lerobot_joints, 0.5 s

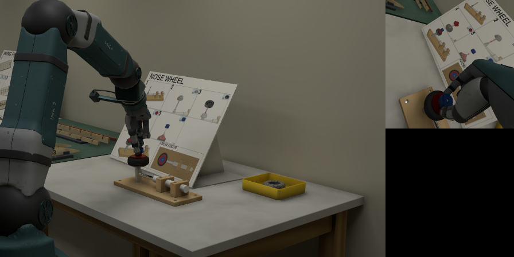R joints -34 14 101 27 0, 521 334 953, 0 0 -100, 82 57 0, 11, tips 7 27 124, 16 62 126, 7 44 72. Torso joints 477. Base. Camera -364 -1057 1314, 60 78 -18, 80 -61 2
{"j1.pos": -34.4, "j2.pos": 14.1, "j3.pos": 101.4, "j4.pos": 27.5, "j5.pos": -0.3, "grip.pos": 11, "thumb_x.pos": 7.1, "thumb_y.pos": 27.2, "thumb_z.pos": 123.8, "index_x.pos": 16.2, "index_y.pos": 61.9, "index_z.pos": 125.7, "middle_x.pos": 6.8, "middle_y.pos": 44.3, "middle_z.pos": 72.0, "t1.pos": 476.5, "forward.pos": 0.0, "left.pos": 0.0, "turn_left.pos": 0.0}

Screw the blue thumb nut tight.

{"j1.pos": -34.1, "j2.pos": 14.0, "j3.pos": 101.4, "j4.pos": 27.6, "j5.pos": -0.2, "grip.pos": 19, "thumb_x.pos": 15.8, "thumb_y.pos": 23.4, "thumb_z.pos": 124.7, "index_x.pos": 14.7, "index_y.pos": 69.0, "index_z.pos": 125.7, "middle_x.pos": 6.3, "middle_y.pos": 44.3, "middle_z.pos": 73.5, "t1.pos": 476.6, "forward.pos": 0.0, "left.pos": 0.0, "turn_left.pos": 0.0}
